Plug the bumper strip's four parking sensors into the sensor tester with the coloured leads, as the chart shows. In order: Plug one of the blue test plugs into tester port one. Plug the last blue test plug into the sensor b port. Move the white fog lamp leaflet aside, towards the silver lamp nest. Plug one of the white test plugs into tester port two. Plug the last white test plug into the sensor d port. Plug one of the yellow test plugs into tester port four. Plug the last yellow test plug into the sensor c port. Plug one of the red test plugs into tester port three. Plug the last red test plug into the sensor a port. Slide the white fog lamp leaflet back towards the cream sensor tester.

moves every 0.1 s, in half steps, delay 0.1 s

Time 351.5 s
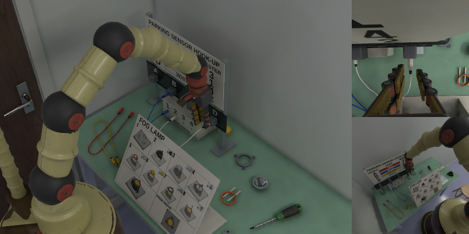C544 R510826580509599509564501423026e444688514

R411462515518546499500
R407484533520558505500
R410496543519560511500
R412498544519560513500
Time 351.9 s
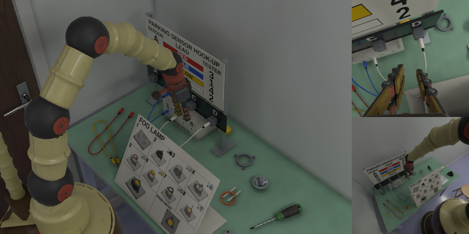C544 R491819585515597518533512407026e432682511

R411498539521560516500
R409496537521562516500
R407500533519562517500
R408506529515560519500
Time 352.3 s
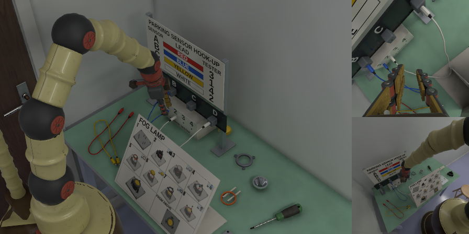C544 R475819593515596525494526404026e426680511

R408518517510560521500
R410526503506562521500
R409536485500562522500
R410546471496562522500
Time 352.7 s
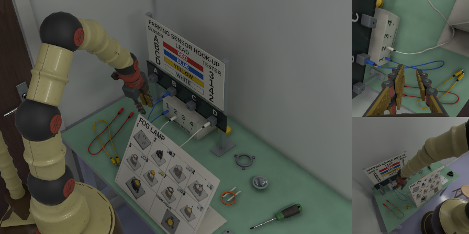C544 R453824597514596525445528422026e417681514

R413558461490560521500
R415568455485558519500
R421584456481556517500
R435596461477548512500
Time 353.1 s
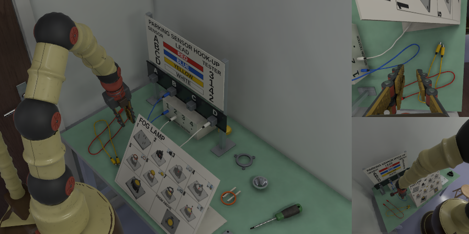C544 R437836591509599514416515447026e414685519

R454604470475534508500
R471594482479520506500
R487572487486510505500
R497544492492504503500
